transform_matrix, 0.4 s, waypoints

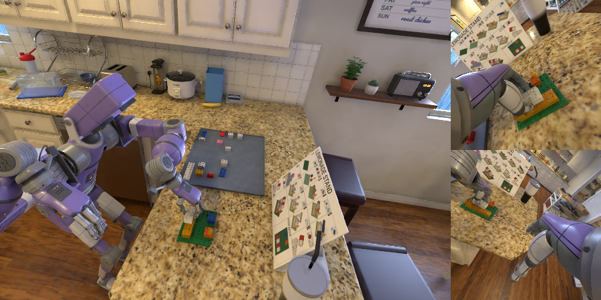R 382 -335 245, 0 0 -100, 100 0 0, 96, tips 15 -12 123, 21 106 124, 4 106 125, -13 107 122. L 580 -92 78, 2 0 -100, -99 -12 -2, 25, tips 15 -27 124, 23 -67 125, 6 -67 125, -11 -43 56. Base. Camera 811 -610 782, -18 79 -58, 96 27 8
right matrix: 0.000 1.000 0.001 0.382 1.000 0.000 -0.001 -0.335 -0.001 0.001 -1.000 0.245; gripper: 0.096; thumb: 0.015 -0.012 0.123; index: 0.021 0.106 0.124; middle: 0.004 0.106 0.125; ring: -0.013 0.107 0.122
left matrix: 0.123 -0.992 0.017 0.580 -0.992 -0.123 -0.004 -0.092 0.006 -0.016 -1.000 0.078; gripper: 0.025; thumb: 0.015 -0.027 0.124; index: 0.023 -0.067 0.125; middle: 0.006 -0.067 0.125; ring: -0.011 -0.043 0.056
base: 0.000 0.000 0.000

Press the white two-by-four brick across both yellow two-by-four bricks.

right matrix: 0.000 1.000 0.001 0.382 1.000 0.000 0.000 -0.335 0.000 0.001 -1.000 0.245
left matrix: 0.131 -0.991 0.014 0.579 -0.991 -0.132 -0.013 -0.090 0.015 -0.012 -1.000 0.075; gripper: 0.010; thumb: 0.018 -0.063 0.108; index: 0.021 -0.047 0.118; middle: 0.005 -0.049 0.117
